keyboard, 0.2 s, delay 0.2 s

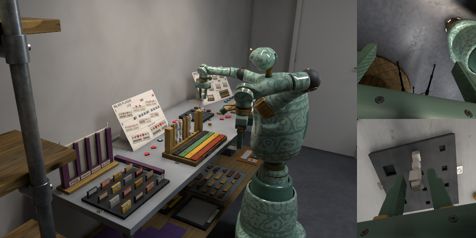R 191 690 2344, 1 100 1, 85 0 -53, 32. L 272 564 1251, 0 100 -1, 28 1 96, 110. Base. Camera 839, 0 35 94, 100 0 0

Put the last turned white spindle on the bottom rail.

R> a1 x23
